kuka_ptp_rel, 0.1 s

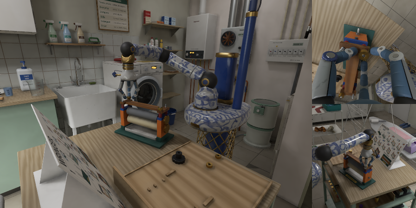R joints 78 64 94 90 -65 93 -161, 483 -243 199, 1 0 -100, -100 8 -1, 34, tips 0 -25 146, 22 13 146, -22 13 146. Torso joints 567. Base. Camera 1005 517 444, -66 -69 -30, -72 69 1

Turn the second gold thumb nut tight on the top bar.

PTP_REL {A1 -0.03, A2 0.02, A3 -0.06, A4 -0.09, A5 0.01, A6 0.02, A7 -0.20}
GRIP(34.3)
